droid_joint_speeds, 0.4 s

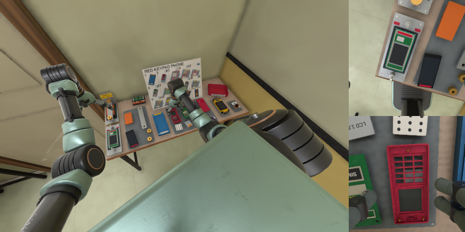R joints 20 15 85 15 -106 -77, 513 -331 69, -3 1 -100, 25 97 1, 65, tips 0 -43 146, 12 39 146, -12 39 146. L joints 52 -18 63 -12 -116 99, 627 89 244, 0 0 -100, 0 -100 0, 126, tips 0 75 145, 12 -74 147, -12 -74 147. Torso joints 823. Base. Head -35 55. Camera 115 -42 735, 46 -32 -82, -57 -82 0

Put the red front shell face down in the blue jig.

[0.04, -0.06, -0.20, -0.08, 0.17, -0.04, 0.47, 0.000, 0.000, 0.000, 0.000, 0.000, 0.000, 0.000, 0.000, 0.000, 0.01, 0.00, -0.01, 0.01, 0.01, 0.00, 0.00, 0.000, 0.000, 0.000, 0.000, 0.000, 0.000, 0.000, 0.000, 0.000, 0.000, 0.000, 0.000, 0.000, 0.00, 0.00]
